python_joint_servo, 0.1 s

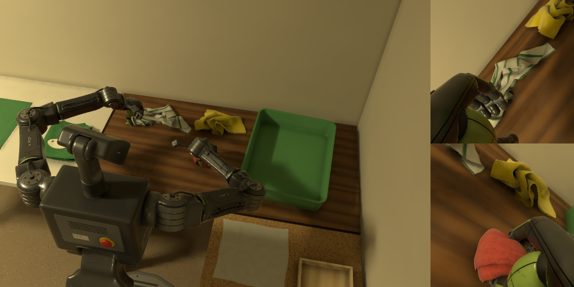R joints 60 48 -73 105 36 -71 65, 537 -212 796, 1 0 -100, 100 -8 1, 20, tips 15 28 125, 21 62 125, 4 64 125, -13 57 122, -28 59 109. L joints 89 33 -87 89 65 -64 42, 592 93 920, 0 0 -100, -94 34 0, 36, tips 15 -22 124, 21 -72 125, 4 -72 125, -12 -73 121, -27 -74 109. Torso joints 349. Base. Camera -714 -482 2248, 68 12 -72, 19 -98 2
right.servo_j([1.055, 0.846, -1.276, 1.832, 0.633, -1.231, 1.129])
right.gripper.move(0.020)
right.move_thumb(0.015, 0.028, 0.125)
right.move_index(0.021, 0.062, 0.125)
right.move_middle(0.004, 0.064, 0.125)
right.move_ring(-0.013, 0.057, 0.122)
right.move_little(-0.028, 0.059, 0.109)
left.servo_j([1.551, 0.574, -1.510, 1.556, 1.138, -1.112, 0.726])
left.gripper.move(0.036)
left.move_thumb(0.015, -0.022, 0.124)
left.move_index(0.021, -0.072, 0.125)
left.move_middle(0.004, -0.072, 0.125)
left.move_ring(-0.012, -0.073, 0.121)
left.move_little(-0.027, -0.074, 0.109)
torso.move(0.349)
base.move(0.000, 0.000, 0.000)

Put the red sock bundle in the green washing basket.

right.servo_j([1.068, 0.850, -1.267, 1.844, 0.650, -1.248, 1.122])
right.gripper.move(0.017)
right.move_thumb(0.015, 0.030, 0.124)
right.move_index(0.021, 0.061, 0.125)
left.move_index(0.021, -0.073, 0.125)
left.move_little(-0.027, -0.075, 0.109)
